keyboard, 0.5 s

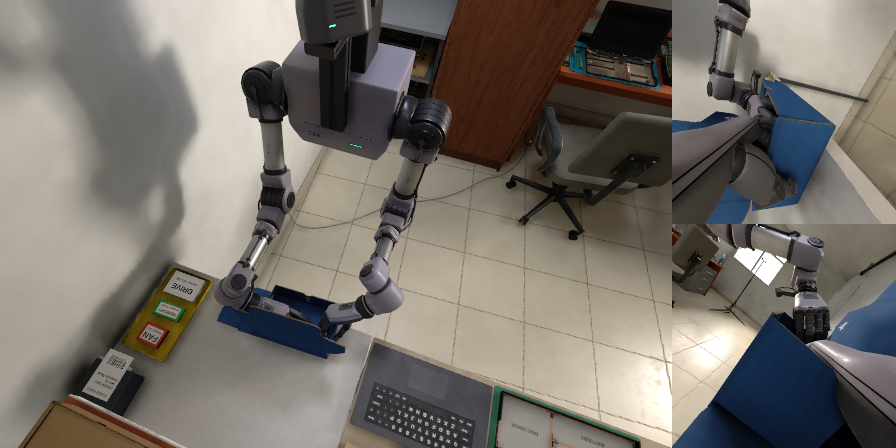R -128 1116 356, 36 92 -15, 87 -39 -30, 0, tips 33 79 93, 27 112 120, 5 40 64, -11 37 59, -27 36 54. L 3 1063 301, -27 78 -57, 93 6 -35, 9, tips 15 -34 125, 21 -57 125, 5 -57 124, -12 -57 121, -30 -57 109. Base. Camera 1921, 1 84 54, 100 -1 0

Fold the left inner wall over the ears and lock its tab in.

R> thumb 0 -2 2 index 0 -1 1 L> d1 r20 w4 i18 l1 z19 thumb 0 12 0 index 1 -11 0 middle 0 -10 0 ring -1 -10 0 little -2 -11 0
